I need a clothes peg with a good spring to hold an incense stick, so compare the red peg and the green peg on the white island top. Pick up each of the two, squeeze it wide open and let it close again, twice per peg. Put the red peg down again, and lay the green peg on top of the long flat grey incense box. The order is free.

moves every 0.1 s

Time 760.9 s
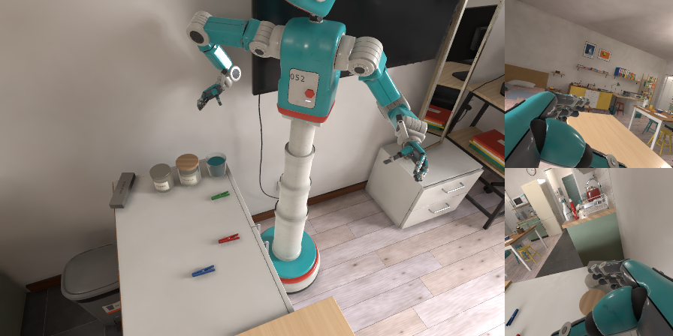C544 R460653486505536407401511499063t510492581i514569582m503570583r492570580l481569568e458595509 L584625376421523443450530581063t510508581i514431582m503430583r492430580l481431568e612638460

R501500501 L501500501
hold
Rr500493501l500499501
R501499500i501500500m501500500r500472496l501484505
Ri502500500r501460481l504464497
Rm501500500r502465465l505459479
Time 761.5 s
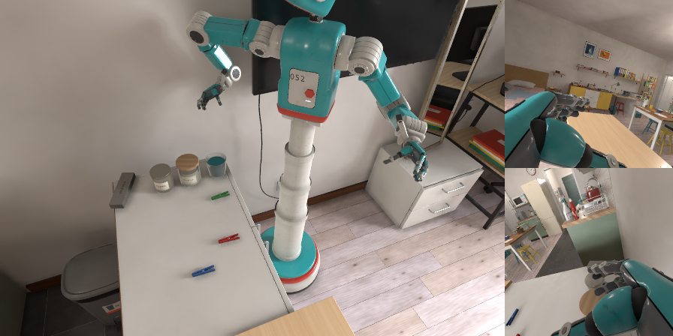C544 R461653486505536407401512499063t510492581i515569582m503570583r492544577l483552572e458595509 L584625376421523443450530581063t510508581i514431582m503430583r492430580l481431568e612638460

Rm501500500r502483467l504473470
Rr501496481l501491476
Rr500500494
Rl500500497
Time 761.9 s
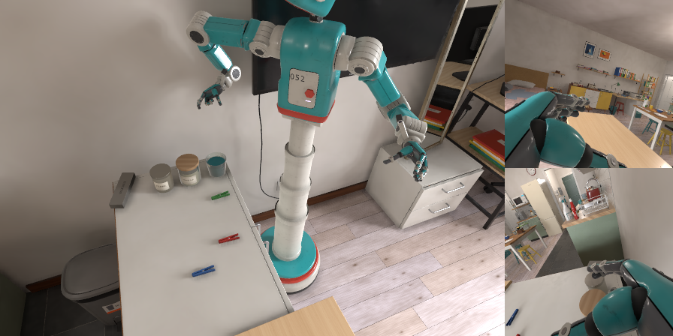C544 R461653486505536407401512499063t510492581i516569582m504570583r494527545l486525543e458595509 L584625376421523443450530581063t510508581i514431582m503430583r492430580l481431568e612638460

R502500499499499500500r500500499
R507504493498495499500l501500499
R515508481495489498500
R525511468492480498500l500500499
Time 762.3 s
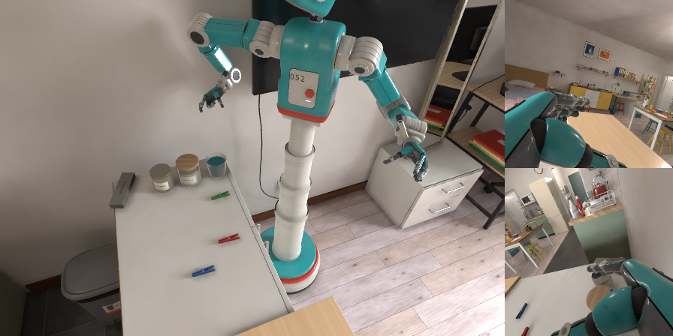C544 R464654482513532406401513491063t510492581i516569582m504570583r494527544l486525541e458597510 L584625376421523443450530581063t510508581i514431582m503430583r492430580l481431568e612638460

R535512456489472501500l500500499
R544511448486465508500l500500499
R550508443484460517500l500500499
R550506441483458529500
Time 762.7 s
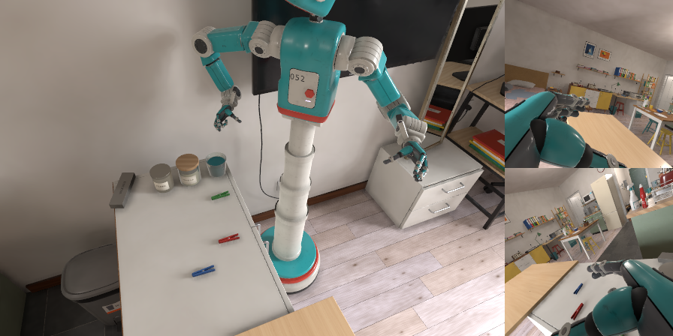C544 R482659461554519418417497445063t510492581i516569582m504570583r494527544l486525540e461609512 L584625376421523443450530581063t510508581i514431582m503430583r492430580l481431568e612638460

R545507439482460541500
R535510438482467552500e510539481
R520511435482477560500e512537476
R503509431484488563500e512533471
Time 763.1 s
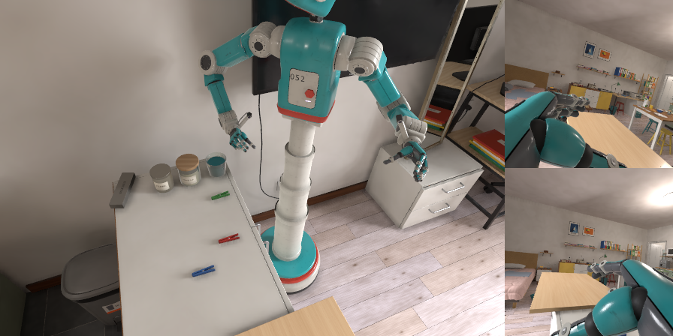C544 R497664435565547441476439425063t510492581i516569582m504570583r494527544l486525540e466625505 L584625375421523443450530581063t510508581i514431582m503430583r492430580l481431568e612638460

R487503430486498561500e511527467
R475495433488507556500e511521467
R468487441490512548500e510516469
R468483453493514539500
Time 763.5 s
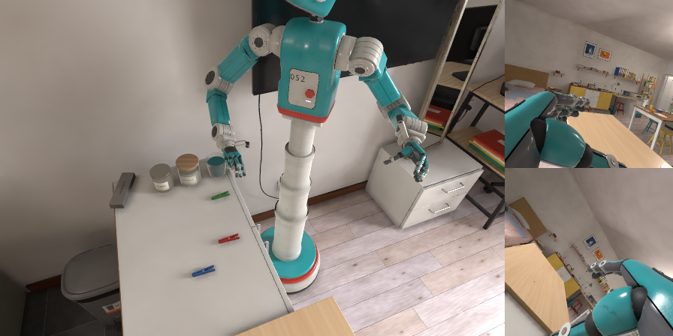C544 R487663406512569429529429436063t510492581i516569582m504570583r494527544l486525540e470635491 L584625375421523443450530581063t510508581i514431582m503430583r492430580l481431568e612638460

R473483467495513529500
R481486480497510519500
R490492491498505509500
R497497498499502503500
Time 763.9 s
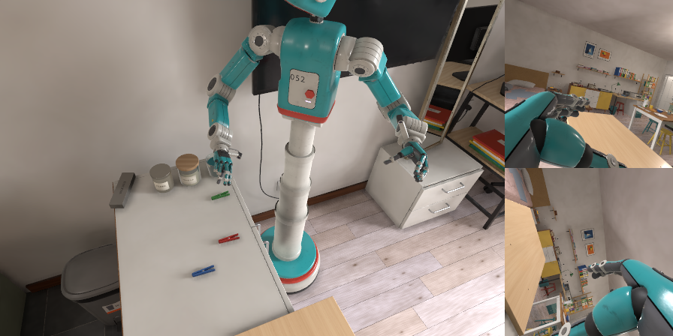C544 R478658395481564426540436434063t510492581i516569582m504570583r494527544l486525540e472637485 L584625375421523443450530581063t510508581i514431582m503430583r492430580l481431568e612638460

hold
hold
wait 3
R500499502
R500499503
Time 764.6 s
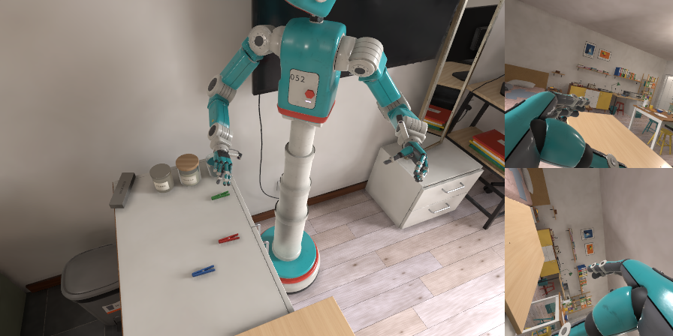C544 R478658395481564426540436434063t510492581i516569582m504570583r494527544l486525540e473637485 L584625375421523443450530581063t510508581i514431582m503430583r492430580l481431568e612638460

hold
hold
hold
R500501501 L500501501
R500505501e499504498 L500505501e499506499
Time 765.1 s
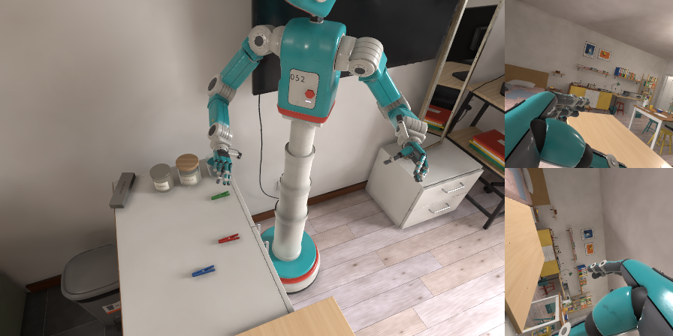C544 R477658396481564426540436434063t510492581i516569582m504570583r494527544l486525540e473637485 L584625375421523443450530581063t510508581i514431582m503430583r492430580l481431568e612638460

R501510501e499511499 L501510501e498512499
R501516501e499517499 L501516501e498519499
R500521501e500521499 L500521501e499521499
R500525501e502523499 L500525501e499522500
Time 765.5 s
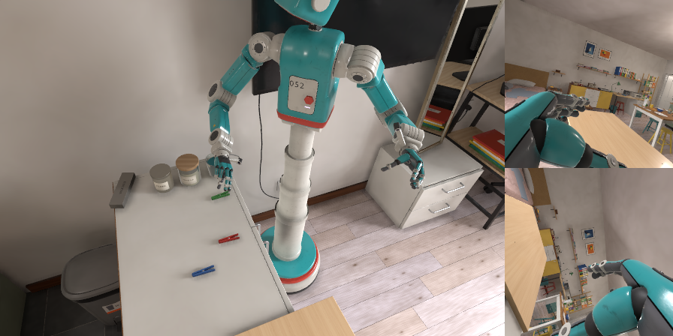C544 R477665396481564426540436434063t510492581i516569582m504570583r494527544l486525540e473644485 L584632375421523443450530581063t510508581i514431582m503430583r492430580l481431568e612645460

R500525501e502523499 L500525502e499521500
R500522502e500522499 L500522502e499521500
R500520502e499521499 L500520501e499521499
R500520501e500521499 L501520501e499521499
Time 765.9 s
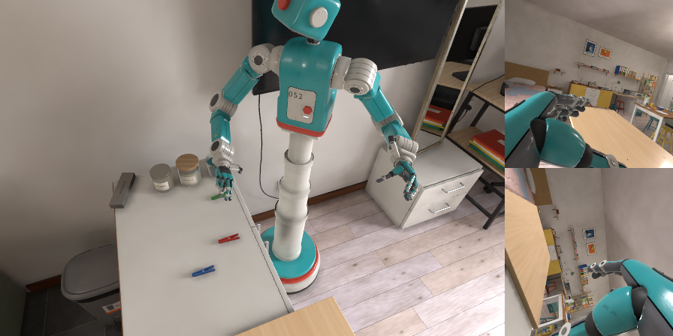C544 R478675396481564426540436434063t510492581i516569582m504570583r494527544l486525540e473653485 L584642375421523443450530581063t510508581i514431582m503430583r492430580l481431568e611654461

R500519501e499521499 L501520501e499521499
R500520501e499521499 L500520501e499521499
R500521501e500521499 L500520502e499521499
R501520501e499521499 L500519502e499521499
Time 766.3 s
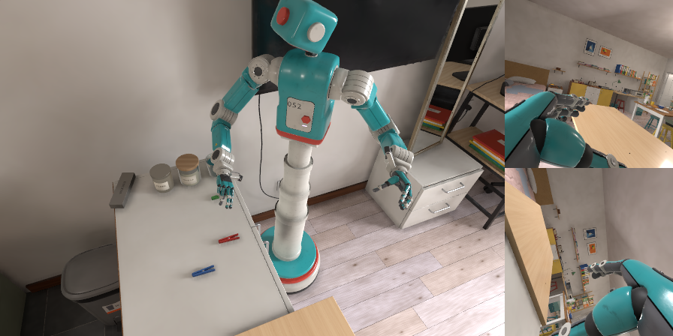C544 R477684396481564426540436434063t510492581i516569582m504570583r494527544l486525540e473662485 L584651375421523443450530581063t510508581i514431582m503430583r492430580l481431568e611662461

R501520501e499521499 L500520501e499522499
R500520501e499521499 L500520501e499522498
R500521501e499522499 L501521501e499521499
R500521502e500522499 L501521501e500521499
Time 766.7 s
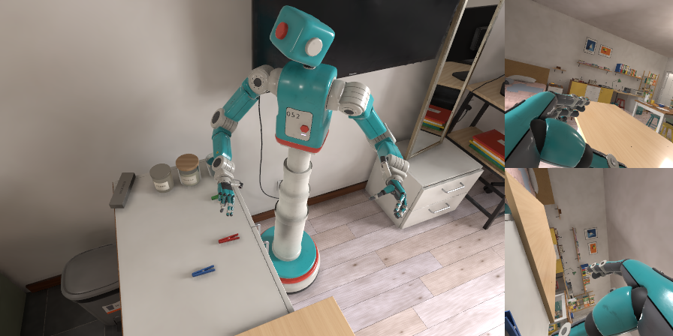C544 R477693396481564426540436434063t510492581i516569582m504570583r494527544l486525540e473671485 L584660375421523443450530581063t510508581i514431582m503430583r492430580l481431568e611671461

R500520502e499521500 L500521501e499521499
R500520501e499521499 L500520502e499521499
R501520501e499522499 L500520502e499522499
R501517501e498521499 L500517501e498523498
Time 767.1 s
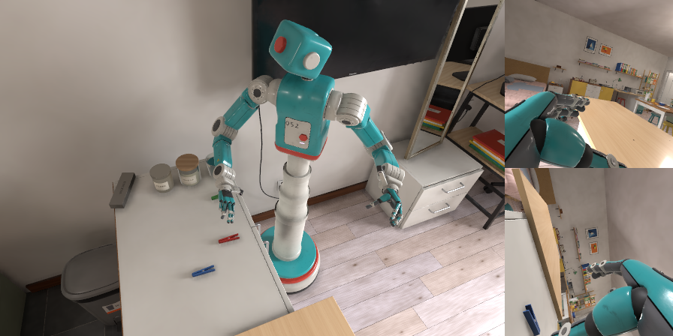C544 R478702396481564426540436434063t510492581i516569582m504570583r494527544l486525540e473681485 L584669375421523443450530581063t510508581i514431582m503430583r492430580l481431568e611680461

R500511501e497517500 L500512501e498521497
R500505501e498509499 Le498512498
R500501501e500503499 L501501501
hold
